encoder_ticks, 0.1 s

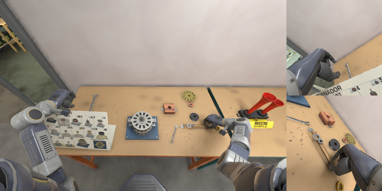R joints 51 35 -10 35 48 -65 -92, 481 -466 31, 3 2 -100, 87 49 3, 8, tips 15 30 124, 16 63 125, 6 43 74, -10 40 66, -21 39 59. L joints 71 16 -36 108 40 -67 -29, 493 388 307, 40 0 -92, -92 0 -40, 21, tips 15 -22 125, 15 -71 125, 6 -44 74, -10 -40 66, -21 -39 60. Torso joints 804. Base. Head 0 50. Camera 111 -1 811, 64 0 -77, 0 -100 0
2629,2451,1940,2444,2593,1307,1005,8,15,30,124,16,63,125,6,43,74,-10,40,66,-21,39,59,2861,2230,1643,3277,2507,1285,1719,21,15,-22,125,15,-71,125,6,-44,74,-10,-40,66,-21,-39,60,804,0,0,2048,2049,2616

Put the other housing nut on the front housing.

2625,2458,1944,2416,2599,1323,989,8,15,30,124,15,63,125,6,43,74,-10,40,65,-21,39,59,2861,2230,1643,3277,2507,1285,1719,20,15,-21,125,15,-71,125,6,-43,74,-10,-40,66,-21,-39,60,804,0,0,2048,2049,2616
